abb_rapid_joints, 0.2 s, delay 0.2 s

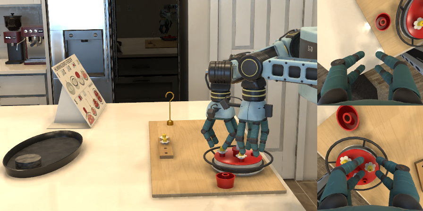R joints 72 -15 -74 64 65 -100 103, 431 143 104, 0 0 -100, 87 -49 0, 25, tips 19 -21 131, 19 21 131, -19 20 131, -19 -21 131. L joints 117 86 -114 123 -87 91 -87, 381 352 154, 0 0 -100, -55 -84 0, 23, tips 19 19 131, 19 -20 131, -19 -20 131, -19 19 131. Torso joints 781. Base. Camera 664 1528 567, -3 -97 -24, -100 4 -2
T_ROB_R: MoveAbsJ [72.3,-14.5,-73.9,63.6,65.3,-99.7,102.7], vmax, fine, tool0;
T_ROB_R: g_MoveTo 25.2;
T_ROB_R: Set_thumb [18.6,-20.9,131.2];
T_ROB_R: Set_index [18.6,20.5,131.1];
T_ROB_R: Set_middle [-18.6,20.3,131.1];
T_ROB_R: Set_ring [-18.6,-20.6,131.2];
T_ROB_L: MoveAbsJ [116.7,85.8,-113.5,122.6,-86.7,91.4,-86.6], vmax, fine, tool0;
T_ROB_L: g_MoveTo 22.9;
T_ROB_L: Set_thumb [18.6,19.4,131.4];
T_ROB_L: Set_index [18.6,-19.7,131.1];
T_ROB_L: Set_middle [-18.6,-19.8,131.5];
T_ROB_L: Set_ring [-18.6,19.3,131.0];
Set_torso [781.5];
Set_base [0.0,0.0,0.0];

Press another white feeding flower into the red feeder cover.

T_ROB_R: MoveAbsJ [79.0,-3.7,-74.6,69.5,73.7,-100.6,79.3], vmax, fine, tool0;
T_ROB_R: g_MoveTo 23.4;
T_ROB_R: Set_thumb [18.6,-20.6,131.2];
T_ROB_R: Set_index [18.6,20.1,131.1];
T_ROB_R: Set_middle [-18.6,20.0,131.0];
T_ROB_R: Set_ring [-18.6,-20.1,131.8];
T_ROB_L: MoveAbsJ [116.6,85.6,-113.6,122.6,-86.7,91.3,-86.5], vmax, fine, tool0;
T_ROB_L: g_MoveTo 22.5;
T_ROB_L: Set_thumb [18.6,20.2,131.3];
T_ROB_L: Set_index [18.6,-20.0,131.4];
T_ROB_L: Set_middle [-18.6,-19.7,131.5];
T_ROB_L: Set_ring [-18.6,19.4,131.4];
Set_base [-0.1,0.1,0.0];
